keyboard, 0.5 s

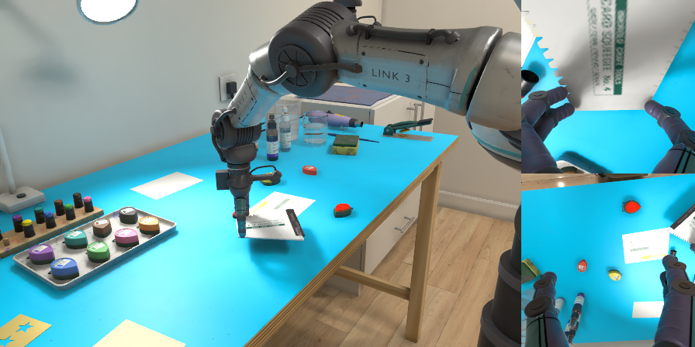R 155 118 833, 0 100 0, -59 0 -81, 83, tips 0 -50 96, 8 49 97, -8 49 97. L -42 340 654, 1 100 0, 4 0 -100, 58, tips 0 35 91, 8 -36 90, -8 -32 91. Camera 377, -1 36 93, 100 3 0

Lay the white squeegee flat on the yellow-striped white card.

L> d18 w14 q20 x15
